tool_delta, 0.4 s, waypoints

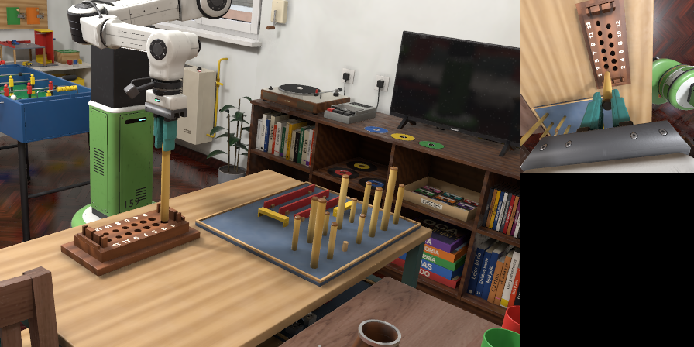R -191 409 1306, 0 100 0, -75 0 66, 19. Base. Camera 658, 3 33 94, 100 -8 0

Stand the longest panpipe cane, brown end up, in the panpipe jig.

R500501504500500500481 B500500500
